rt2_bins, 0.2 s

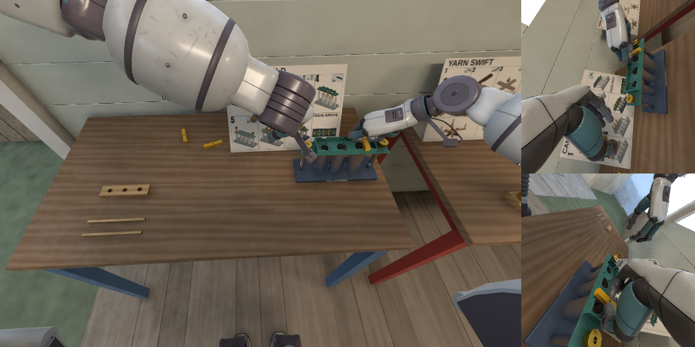R 596 -355 157, 39 1 -92, 5 100 4, 1, tips 24 42 133, 27 72 135, 9 55 83. L 556 -80 242, 33 33 -88, -70 71 0, 36, tips 22 -30 153, 34 -86 154, 9 -86 154. Base. Head -3 55. Camera 106 -4 693, 57 -3 -82, -5 -100 0

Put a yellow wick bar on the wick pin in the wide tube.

0 129 127 124 128 128 128 255 128 128 128 128 128 128 128 128 128 128 128 128 128 128 128 178 128 128 128 128 128 128 128 128 128 128 128 128 128 128
